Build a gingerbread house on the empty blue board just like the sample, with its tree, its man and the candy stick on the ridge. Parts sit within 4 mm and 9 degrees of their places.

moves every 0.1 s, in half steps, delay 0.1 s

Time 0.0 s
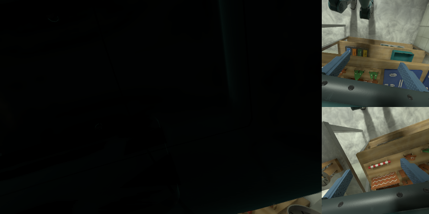C512 R532536336500600500467500594110e518491263 L461522398499600500467500594110e392468428

hold
R500496500 L500496500
R500482500e500482500 L500482500e500482500
R500466500e500464500 L500466500e500464500
R500452500e500454500 L500454500e500456500
R500446500e499454502 L500446500e499454498
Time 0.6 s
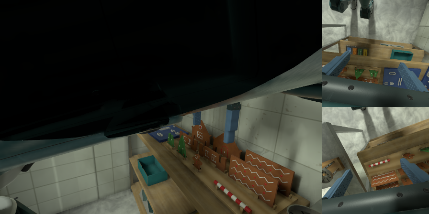C512 R532531336500600500467500594110e518487263 L461517398499600500467500594110e392464428

R500454500e499456502 L500452500e499456498
R500462500e500460500 L500462500e500460500
R500462500e500460500 L500462500e500462500
R500462500e500462500 L500462500e500462500
R500468500e500466500 L500468500e501464502
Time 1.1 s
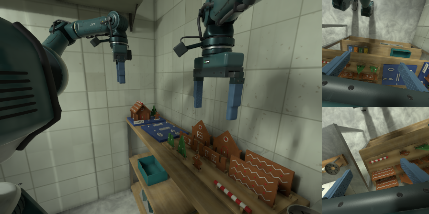C512 R532518336500600500467500594110e517475263 L461504398499600499467500594110e392452428

R500478500e502472499 L500480500e501470504
R500492500 L500492500
hold
hold
hold
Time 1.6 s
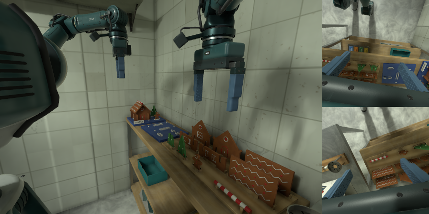C512 R532515336500600500467500594110e518470263 L461501398499600499467500594110e392446428

hold
hold
B501503502
B503507505
B506511508
B508515511
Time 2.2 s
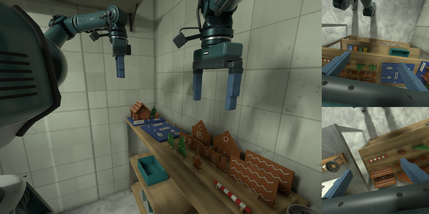C512 R532515339500600500466500594110e518470265 L460501400499600500466500594110e391446429

B509519513
B510522515
B512525518
B513527520
B514530522
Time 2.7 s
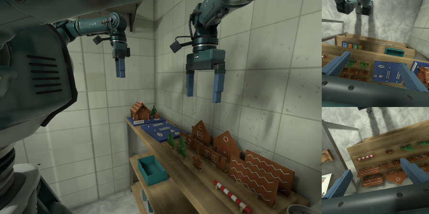C512 R531515359500600500461500592110e521470283 L456501416499600500460500592110e386446440

B515533523
B516535524
B516536525
B517537527
B518538528
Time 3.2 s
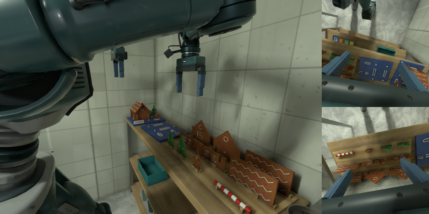C512 R527515391500600500452500588110e524470313 L447501441499600499452500588110e375446457

B518537527
B517537526
B517537526
B516536526
B516535525
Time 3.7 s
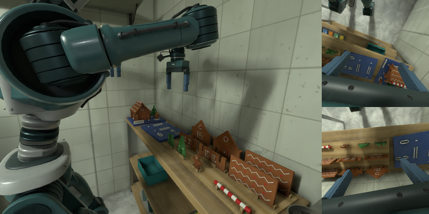C512 R519515425500600500444500583110e524470348 L434501466499600499443500582110e361446476

B516533524
B515531522
B513529520
B512526518
B510522516
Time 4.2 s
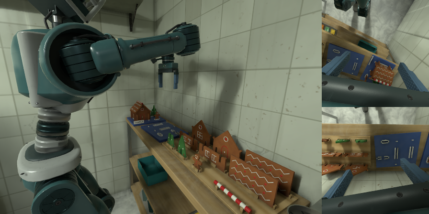C512 R510515453500600500437500577110e522470378 L421501487499600499436500577110e347446490

B509518514
B507515511
B506512508
B504507505
B502503503
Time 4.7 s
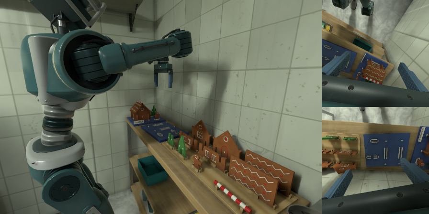C512 R504515467500600500433500575110e519470394 L414501497500600499433500574110e339446497

hold
hold
hold
hold
R503504490500512500460 L518486480
R504506480500524500460 L538472457
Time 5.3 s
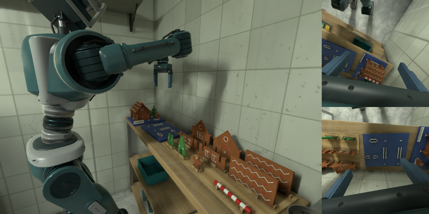C512 R504515468500600500433500574110e519470395 L414501497499600499433500574110e339446498

R507508475500532500460 L553460441
R507508475500534500460 L559456434
R506508475500534500460 L556458438e562462489
R506508475500534500460 L553462443e560486510
R507508475500534500463 L540470456e548496512
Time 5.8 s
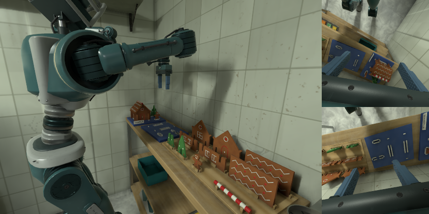C512 R506517461500600500457500590073e522470389 L428490482499600500433499574110e353432493

R507508475500534500500 L528480469e535498508
R506508475500536500500 L513488483e519500506
R506508475500536500500 L504496495
R506508475500534500500
R506508475500534500500
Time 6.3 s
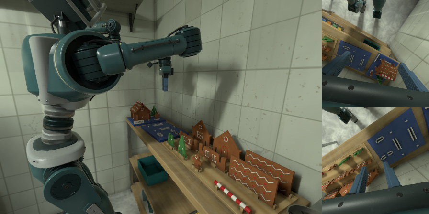C512 R508519454500600500490500599036e524470382 L434485475499600499433500574110e362431495

R506508475499534502500
R507510475499534502500
R507512475500534500500
R506512475500534500500
R506512475500534500500
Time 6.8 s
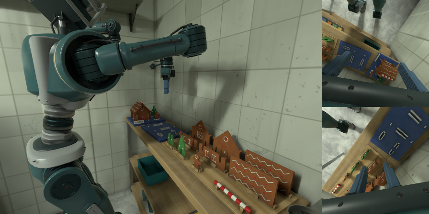C512 R509522447500600500523500597036e526471375 L434486475499600499433500574110e362432495

R508514473500536500500
R506516473500536500500e502496473
R506518475498534499500e503500476
R506518475500534500500e503506476
R506522475500534500500
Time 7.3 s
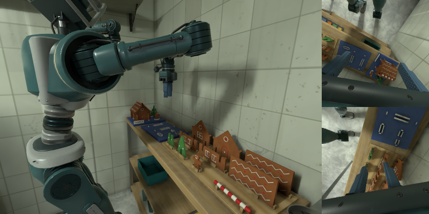C512 R511526440500600500554500584036e528472367 L434486475499600499433500574110e362432495

R507526475500534500500
R507532475500534500500
R506540473500534500500
R506546475500534500500
R507562475500534500500
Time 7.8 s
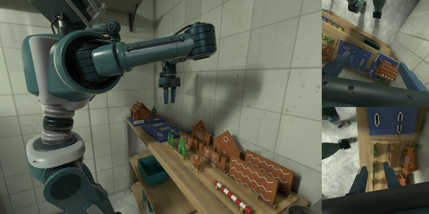C512 R513534433500600500578500562036e529475360 L434486475499600499433500574110e362432495

R506578479499530502500
R502582486500518500500e503530497
R502578492500508500500e503528505
R501562498e502522507
R500544500
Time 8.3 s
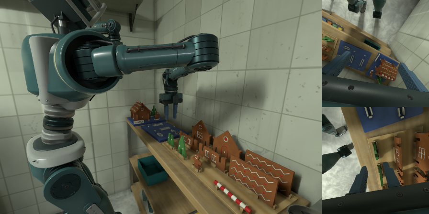C512 R514554428500600500590500544036e530483357 L434485475499600499433500574110e362431495

R500522500
hold
hold
hold
hold
R501526502500502500500
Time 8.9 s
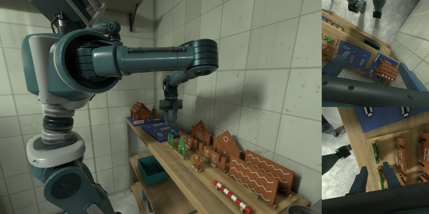C512 R514560428500600500590500544036e530486358 L434486475499600499433500574110e362431495

R503552503
R503564503500502500500
R501564502501502498500
R500560500
R500552500
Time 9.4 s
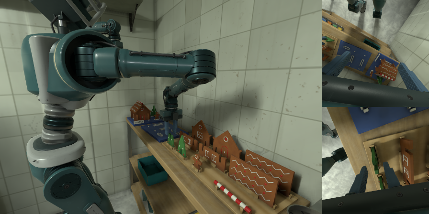C512 R515575429501600499591500542036e530492361 L434486475499600499433500574110e362431495

R499544502
R500536500
R500520500
hold
hold
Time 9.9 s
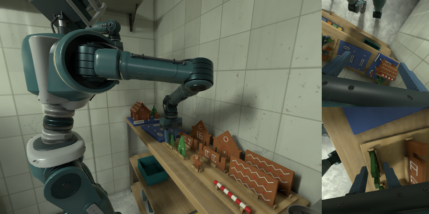C512 R515584429501600500591500542036e529497363 L434486475499600499433500574110e362431495

R500498500500502500464
hold
R500500500500500500500
hold
hold
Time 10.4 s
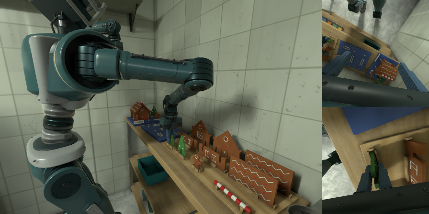C512 R515584429501600500591499541011e529497363 L434486475499600499433500574110e362431495

hold
hold
hold
R500480500
R497460503e502474499
R484448518502498501500
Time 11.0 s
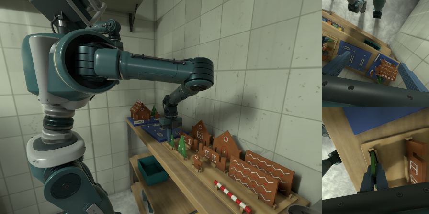C512 R515582429501600500591500541007e529497363 L434486475499600499433500574110e362431495

R473448540501496502500
R484460568501494502500
R503478587501494502500
R517492595504496501500
R525498597504496501500
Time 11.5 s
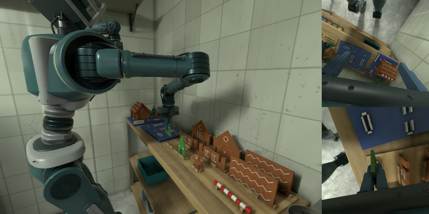C512 R512571443499600501589501545007e529492373 L434486475499600499433500574110e362432495

R532502595504494501500 L500500500
R536506588504494499500
R543512571504496499500
R548516554504496499500
R536520532
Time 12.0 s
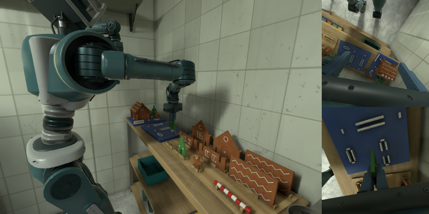C512 R521572467497600503587501549007e522497393 L434486475499600499433500574110e362432495

R521524515
R509516505
hold
hold
hold
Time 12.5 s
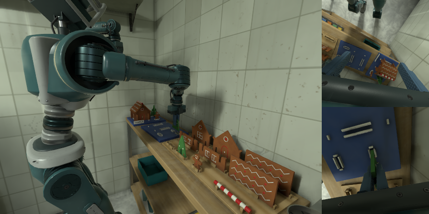C512 R526576472498600505587500550007e519500398 L434486475499600499433500574110e362432495

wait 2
R498514499499500502500
R494526500501500502500
R494524500
R498514499
R501508498
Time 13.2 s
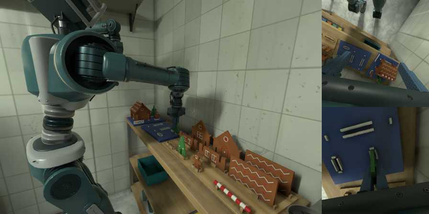C512 R525580472497600505587500550007e519502398 L434486475499600499433500574110e362432495

R503504497498500499500
R502504499494500498500
R499508502491500495500
R498510501493500496500
R498508501497500497500
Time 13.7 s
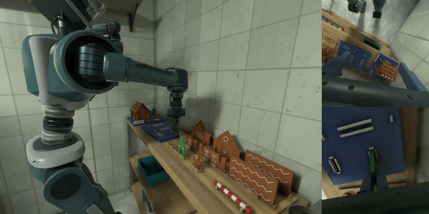C512 R525582472498600502587501550007e517503400 L434486475499600499433500574110e362432495

hold
hold
hold
R500504500499500502515
hold
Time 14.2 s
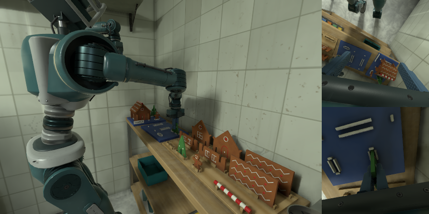C512 R525583472500600499587500550008e516503402 L434486475499600499433500574110e362432495

R499502502
hold
R500488500
R500468500
R500450500
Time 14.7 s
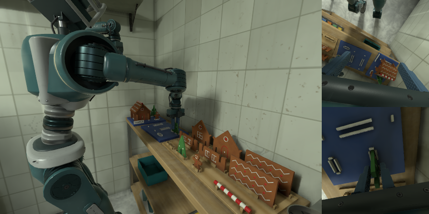C512 R525581472500600499587501550022e516503402 L434486475499600499433500574110e362432495

R498442499
R499434489500500500514
R502432467500502500500
R502436444500504500500e533450437
R502446425
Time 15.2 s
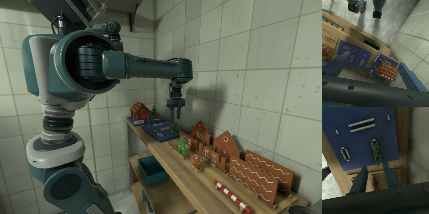C512 R525564467500600500587500549036e521494396 L434486475499600499433500574110e362432495

R501460413499504502500
R501474406
R500484402498504499500
R501494400498504499500
R501500400499504502500
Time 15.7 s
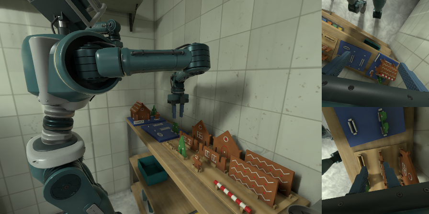C512 R525555443500600500589499546036e529485372 L434486475499600499433500574110e362432495

R503502401499504502500
R502502402498504501500
R500502402
R500506410500502500500
R501510421500504500500
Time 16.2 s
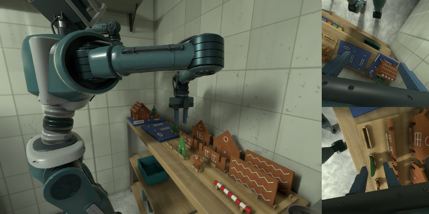C512 R525556416500600500590500543036e528486345 L434486475499600499433500574110e362432495

R501518442
R500526471
R501524490
hold
hold
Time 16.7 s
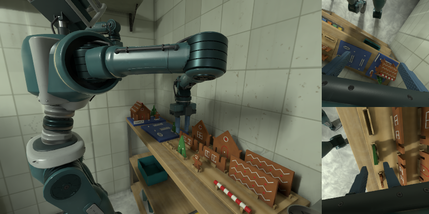C512 R526561405500600500591500542036e525488332 L434486475499600499433500574110e362432495

hold
R500516500e502496509
R502534501498500499500
R502540501
R500540500
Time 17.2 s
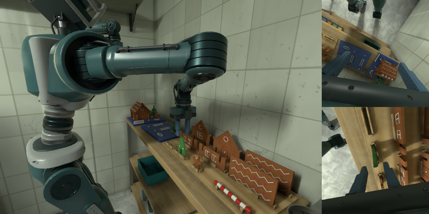C512 R526565405500600499591500542036e525488334 L434486475499600499433500574110e362432495

R500534500
R498526499
R500514500
hold
R500500500
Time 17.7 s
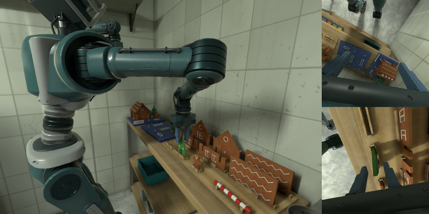C512 R526572405500600499591500542036e526491335 L434486475499600499433500574110e362432495

R500500500500500500464
hold
hold
hold
hold
hold
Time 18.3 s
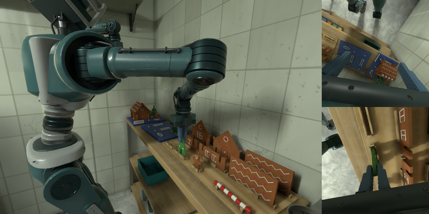C512 R526572405500600499591500542008e526491335 L434486475499600499433500574110e362432495

hold
hold
R500480500
R499460502500498500500
R499452510500486500500
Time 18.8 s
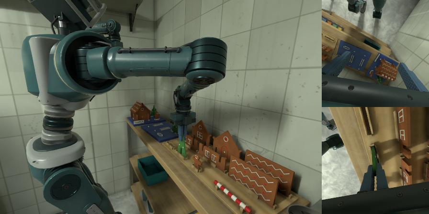C512 R526569405500600499591500542006e526490335 L434486475499600499433500574110e362432495

R499454518500472500500
R500454527500466500500
R500452534500464500500
R500454535500464500500
R501456540500464500500
